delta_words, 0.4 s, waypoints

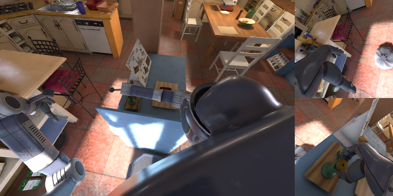R -133 668 486, 0 100 0, -2 0 100, 28, tips 14 25 124, 24 68 125, 6 68 125, -10 42 56, -22 42 51. L -452 453 234, 0 100 0, 58 0 -81, 96, tips 15 12 123, 21 -106 124, 4 -106 125, -13 -107 122, -28 -104 102. Base. Head -36 56. Camera 1662, 0 83 56, 100 0 0

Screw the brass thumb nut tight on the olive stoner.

R up 1 cw 47 tipright 1 close 15t503515496i499493498m500493498r500500500l501500500 L left 1 tipaway 0 B500500500 E500500
